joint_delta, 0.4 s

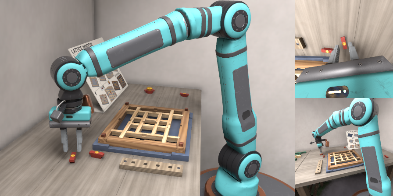R joints -30 11 99 0 70 112, 656 348 846, 0 -1 -100, 99 15 0, 28. Camera 398 1089 1264, 5 -95 -32, -100 -7 4

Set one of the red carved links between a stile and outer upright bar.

R501501508500488499500
